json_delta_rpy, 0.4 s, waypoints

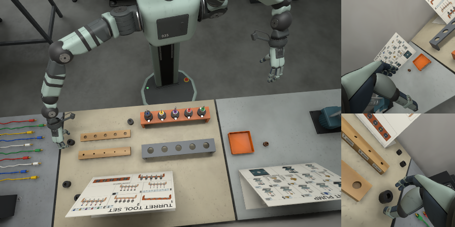R 444 -659 55, 0 0 -100, 97 -26 0, 55, tips 12 5 104, 20 73 105, 5 73 105, -8 34 55. L 430 344 355, 0 0 -100, -100 0 0, 81, tips 13 10 103, 18 -89 104, 3 -89 105, -11 -90 102. Base. Camera 785 -162 1087, -33 7 -94, 23 97 0

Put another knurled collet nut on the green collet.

{"right": {"position": {"x": 1.9, "y": 0.1, "z": -10.1}, "grip": 0.57, "thumb": {"thumb_x": 0.0, "thumb_y": 6.5, "thumb_z": 0.0}, "index": {"index_x": 0.0, "index_y": -6.0, "index_z": 0.0}, "middle": {"middle_x": 0.0, "middle_y": -5.0, "middle_z": 0.0}, "ring": {"ring_x": 0.0, "ring_y": 0.0, "ring_z": 0.1}}, "left": {"position": {"x": -0.2, "y": 0.1, "z": 0.1}, "rotation": {"roll": -0.1, "pitch": 0.0, "yaw": 0.0}}, "base": {"forward": 0.1, "left": -0.2, "turn_left": 0.0}}
